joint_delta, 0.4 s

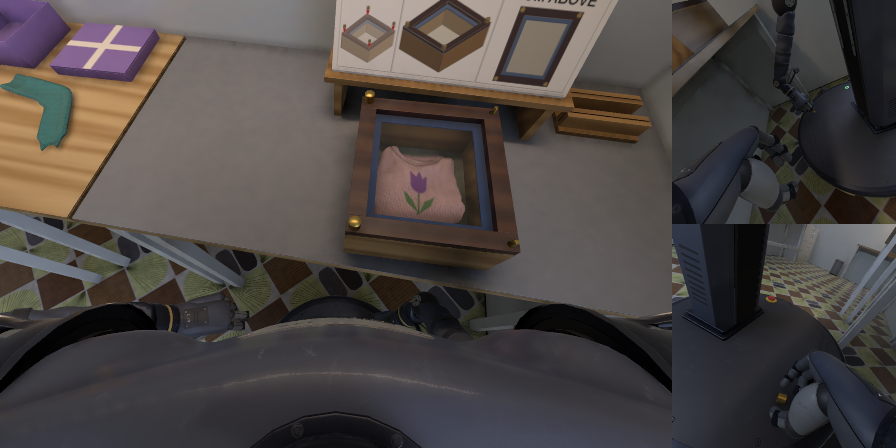R joints -14 12 -19 61 53 -64 -102, 116 -145 302, -31 -4 -95, -10 99 -1, 18, tips 15 24 124, 15 69 125, 6 43 74, -10 40 66, -21 39 59. L joints -10 88 -65 136 16 -12 4, 144 236 597, 0 0 -100, -26 97 0, 28, tips 15 -25 125, 23 -68 126, 6 -69 126, -10 -40 66, -21 -39 60. Torso joints 539. Base. Head 0 66. Camera 109 0 1227, 41 0 -91, 0 -100 0

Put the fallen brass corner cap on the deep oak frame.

R580474466383500471491501t500500501i500501500m500500501r500500501l501500500 L500500500500499500500500t500500500i500500500m500500500l499500499 B500500500 E501500
